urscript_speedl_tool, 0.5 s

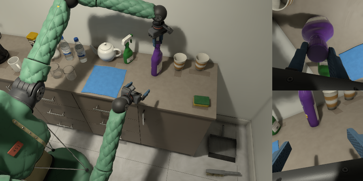R -31 960 727, 48 34 81, 86 0 -51, 110. L 90 851 991, 0 100 0, -81 0 -58, 38. Camera 1123, -4 80 59, 100 5 0

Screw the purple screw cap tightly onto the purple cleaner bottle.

speedl(in_tool([0.000, 0.000, 0.000, 0.00, 0.00, 0.00]), a=5) # right
rq_move(0) # right
speedl(in_tool([0.002, 0.001, 0.013, 0.00, 0.00, 0.00]), a=5) # left
rq_move(189) # left
